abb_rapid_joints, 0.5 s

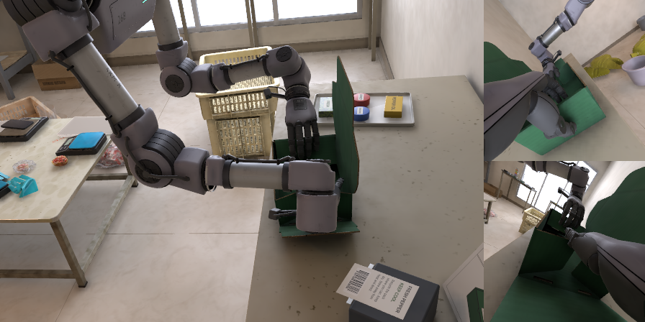R joints 18 1 72 59 -95 -86, 448 -102 808, -12 35 -93, 2 94 35, 27, tips 52 105 74, 30 140 101, 5 153 102, -20 145 97, -44 122 85. L joints -3 -1 105 54 -88 -74, 391 90 849, 7 -33 -94, -18 92 -34, 49, tips 15 -17 124, 23 -80 125, 5 -82 125, -14 -78 122, -35 -78 109. Torso joints 532. Base. Camera 574 -929 1512, -26 80 -54, 96 23 -13
T_ROB_R: MoveAbsJ [17.9,1.4,71.6,59.0,-94.7,-85.5], vmax, fine, tool0;
T_ROB_R: g_MoveTo 27.0;
T_ROB_R: Set_thumb [51.8,104.7,74.1];
T_ROB_R: Set_index [29.9,140.3,100.8];
T_ROB_R: Set_middle [5.0,153.1,102.0];
T_ROB_R: Set_ring [-20.1,145.0,97.1];
T_ROB_R: Set_little [-44.3,122.1,85.3];
T_ROB_L: MoveAbsJ [-2.6,-0.9,105.2,54.5,-88.1,-73.6], vmax, fine, tool0;
T_ROB_L: g_MoveTo 48.7;
T_ROB_L: Set_thumb [14.8,-17.1,124.4];
T_ROB_L: Set_index [23.5,-79.7,125.2];
T_ROB_L: Set_middle [5.0,-81.8,125.3];
T_ROB_L: Set_ring [-13.5,-77.8,121.6];
T_ROB_L: Set_little [-34.6,-78.2,109.1];
Set_torso [532.1];
Set_base [0.0,0.0,0.0];

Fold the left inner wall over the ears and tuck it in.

T_ROB_R: MoveAbsJ [17.7,1.5,71.2,59.2,-94.5,-86.0], vmax, fine, tool0;
T_ROB_R: g_MoveTo 25.8;
T_ROB_R: Set_thumb [49.2,106.3,74.0];
T_ROB_R: Set_index [30.7,142.9,97.3];
T_ROB_R: Set_middle [5.0,153.2,102.3];
T_ROB_R: Set_ring [-20.0,145.3,96.9];
T_ROB_R: Set_little [-43.0,121.0,85.3];
T_ROB_L: MoveAbsJ [-2.0,-3.9,104.5,46.4,-90.6,-74.0], vmax, fine, tool0;
T_ROB_L: g_MoveTo 25.5;
T_ROB_L: Set_thumb [15.2,-24.3,123.9];
T_ROB_L: Set_index [23.3,-73.1,125.2];
T_ROB_L: Set_middle [5.0,-78.0,125.3];
T_ROB_L: Set_ring [-13.6,-75.7,121.6];
T_ROB_L: Set_little [-33.4,-74.2,109.1];
Set_base [0.0,-0.1,0.0];
